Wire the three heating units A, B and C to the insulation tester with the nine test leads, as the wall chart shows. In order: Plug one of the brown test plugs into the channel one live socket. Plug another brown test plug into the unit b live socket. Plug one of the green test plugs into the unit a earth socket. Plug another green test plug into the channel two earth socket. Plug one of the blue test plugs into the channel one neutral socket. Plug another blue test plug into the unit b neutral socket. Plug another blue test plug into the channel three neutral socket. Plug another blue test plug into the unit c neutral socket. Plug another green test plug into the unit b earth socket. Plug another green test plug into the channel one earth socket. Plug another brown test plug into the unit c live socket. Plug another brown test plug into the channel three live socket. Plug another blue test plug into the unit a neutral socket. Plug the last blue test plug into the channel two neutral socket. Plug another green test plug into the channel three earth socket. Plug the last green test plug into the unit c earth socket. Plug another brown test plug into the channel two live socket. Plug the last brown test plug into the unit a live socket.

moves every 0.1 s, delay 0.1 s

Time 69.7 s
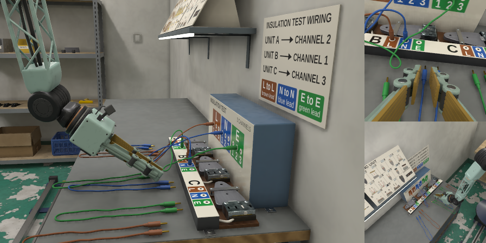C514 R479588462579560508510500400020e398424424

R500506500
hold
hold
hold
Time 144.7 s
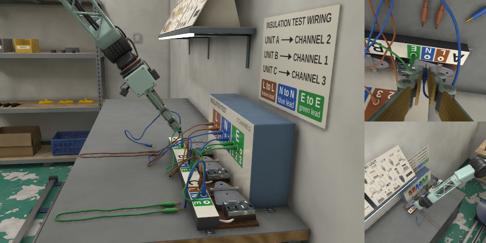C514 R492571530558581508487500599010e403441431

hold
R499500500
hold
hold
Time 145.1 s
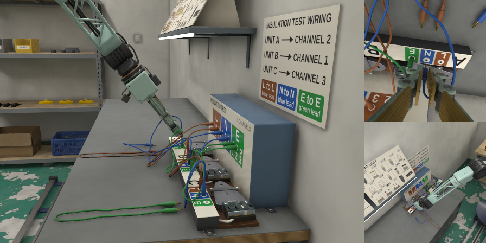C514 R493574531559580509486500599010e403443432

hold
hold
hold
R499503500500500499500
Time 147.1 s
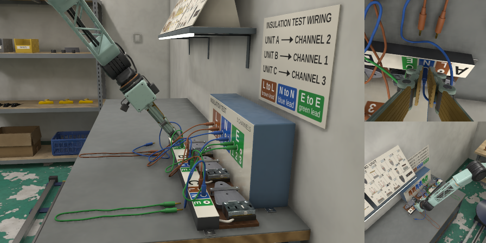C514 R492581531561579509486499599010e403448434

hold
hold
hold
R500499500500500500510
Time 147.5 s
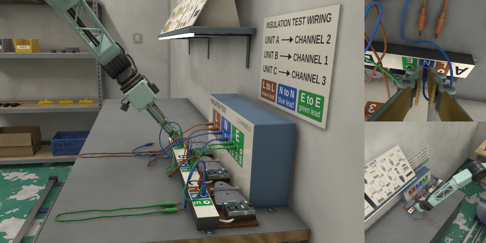C514 R492581531561579509486500599010e403448434

hold
R500499500500500500500
hold
hold
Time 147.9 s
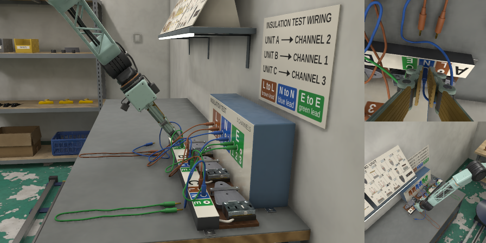C514 R492581531561579509486500599010e403448434

hold
hold
hold
R496496499
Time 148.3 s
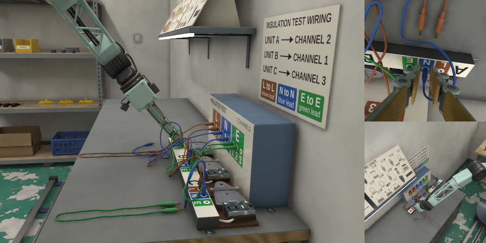C514 R492581531561579509486500599021e403447433

R490490498
R482479498
R476470497
R472465496496495499500
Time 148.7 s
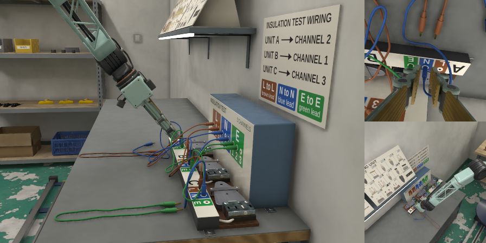C514 R488577530561579510486499599021e400442432

R470465496490487498500
R472475498483476496500
R479490500476466493500
R485502502472460491500
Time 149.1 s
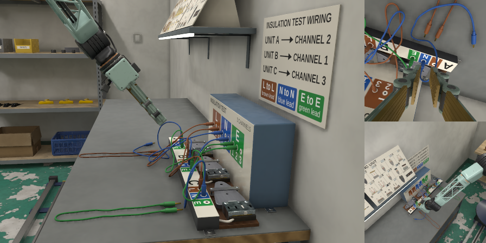C514 R475562529562577513465513593021e391427429

R486506503471458490500
R486503503472459489500
R487503503473460488500
R487504504473460487500
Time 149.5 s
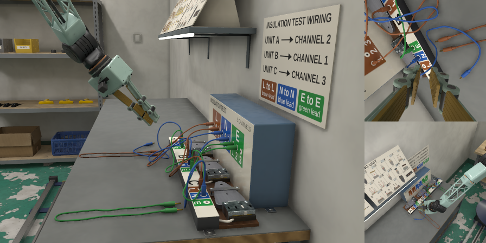C514 R469563530564574520426553542021e387423428

R486503505472460485500
R486503506472460484500
R486503507472461484500
R486502507472462483500
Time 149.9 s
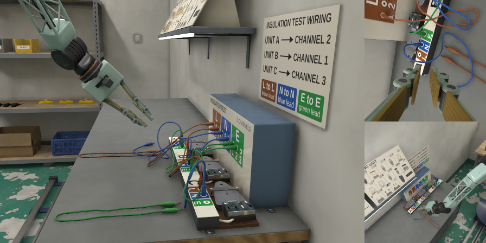C514 R463565532565569530437572470021e384421428

R485502508473462482500
R484503508474462481500
R484503509474463480500
R485507510474463478500
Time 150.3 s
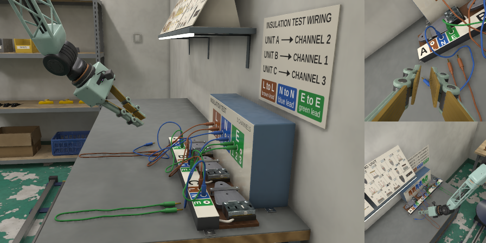C514 R457566535564566540491558419021e381420428

R488513512475464477500
R496524512478469480500
R504535513483475484500
R510535512489483488500
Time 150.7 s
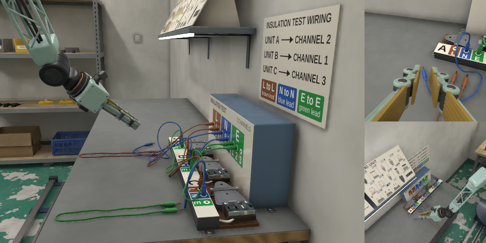C514 R452572540562562549550517415021e381425431

R509528509495490493500
R506515505498495497500
R504506501
hold
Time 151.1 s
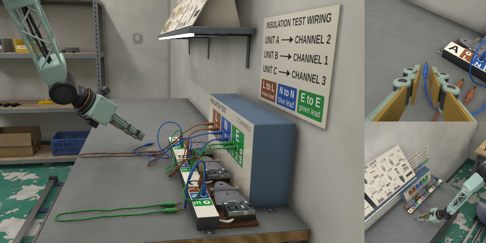C514 R455584544561560552566499425021e385436435

hold
hold
R507501505
R513504510
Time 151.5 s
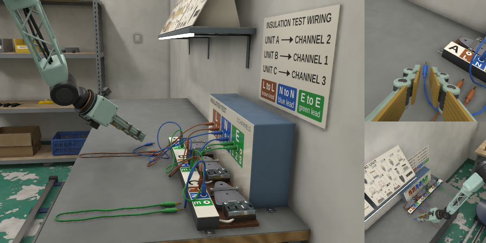C514 R455584544560560553566500425021e385436435

R515510512
R513514511
R508515507501500500500
R503513503
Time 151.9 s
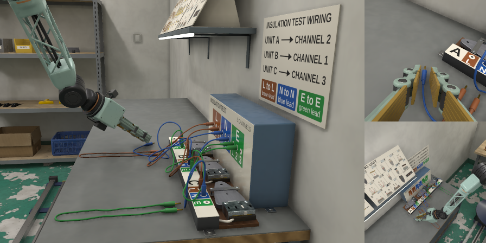C514 R461588548560561552566499424021e389443437

R500506501
hold
hold
R500501500500500501479
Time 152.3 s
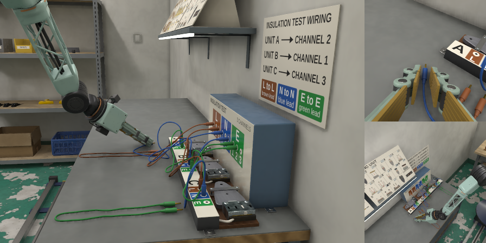C514 R462591549560560552566500424021e390446438

hold
R500501500500500500500
hold
R500499500
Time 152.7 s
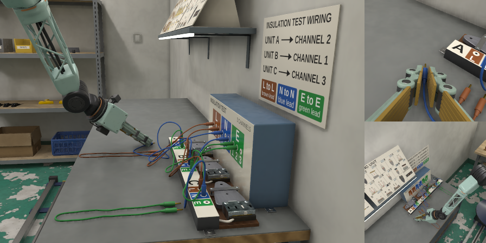C514 R462592549560560552565501424011e390446438

R500490500
R500478498
R501465492500503500500
R502456486500506501500
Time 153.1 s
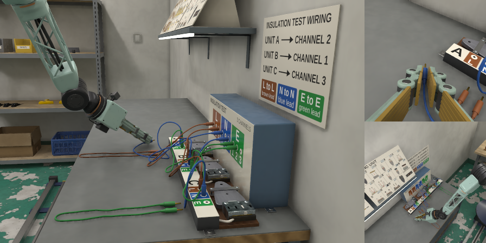C514 R462587549560560553566500425010e389442436

R503453480499509501500
R505452475498510500500
R510458469498511500500
R515465462499512500500
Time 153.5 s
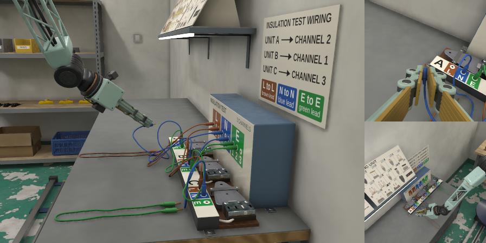C514 R463567541565560547558501418010e386426429

R521477457499512500500
R525485455499512499500
R528491453499512499500
R528493452499511500500
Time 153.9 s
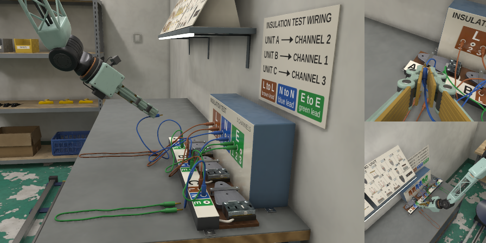C514 R472556523571560537545502411010e387414422

R528494452498511500500
R528494452498511500500
R527494452499512500500
R528494452499512500500
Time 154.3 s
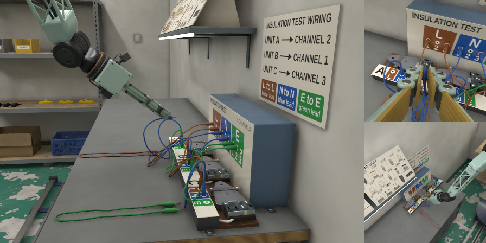C514 R483553503575561526532501405010e393407415

R530497456498510500500
R533502460498509499500
R535510474499507499500
R535518488500505499500
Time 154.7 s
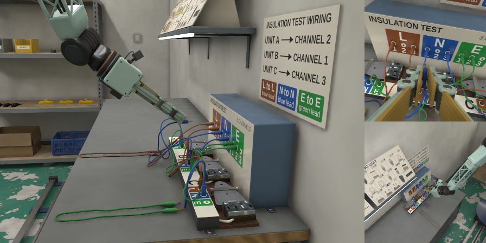C514 R497552484578561515518501402010e400404409

R534523498
R531522502
R526515503
R522508503
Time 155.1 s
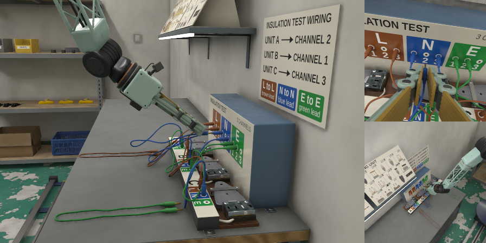C514 R511560481579561511513500401010e410414411

R512501502
hold
R500500500500500500500
hold
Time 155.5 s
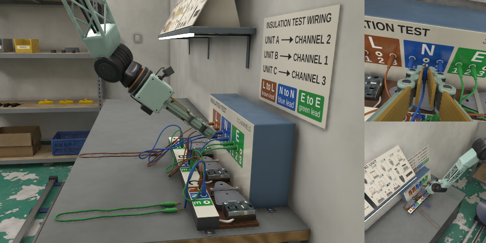C514 R517562482579560512514501401010e414417411

hold
hold
hold
R502499500500501499500
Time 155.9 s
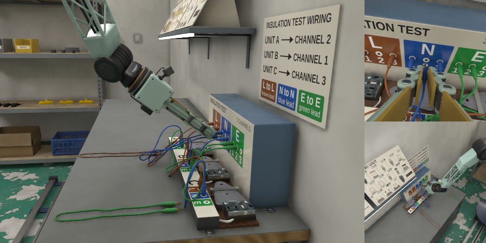C514 R517562482579561511514500401010e414417411

R504498501500502498500
R506499502500502498500
R508499502
R510500501
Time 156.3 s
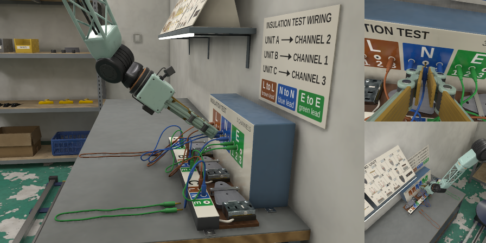C514 R519562483580559509511500401010e414418412

R510500501
R512500502
R514501502
R514501502
